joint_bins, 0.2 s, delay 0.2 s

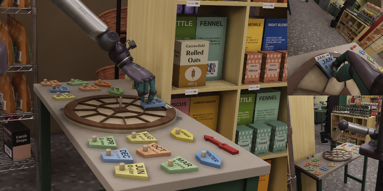R joints -49 73 -49 95 21 12 73, 619 31 49, 18 1 -98, 56 -83 9, 4, tips 15 35 124, 24 52 125, 6 55 125, -11 43 56, -22 42 51. Torso joints 688. Base. Camera 0 -1224 437, 42 87 -26, 90 -42 5

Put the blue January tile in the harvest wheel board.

132 127 130 123 125 136 123 0 128 128 128 128 128 128 128 128 128 128 128 128 128 128 128 128 128 128 128
